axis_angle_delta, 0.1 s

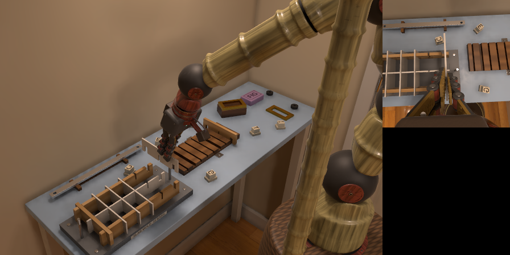R 371 327 159, 35 12 -93, 35 -94 1, 3. Camera -440 662 834, 74 -37 -56, -44 -90 2

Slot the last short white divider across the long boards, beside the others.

position: -2.0 3.7 -1.6; rotation: 0.63 0.69 0.36 0.7; gripper: 0.0
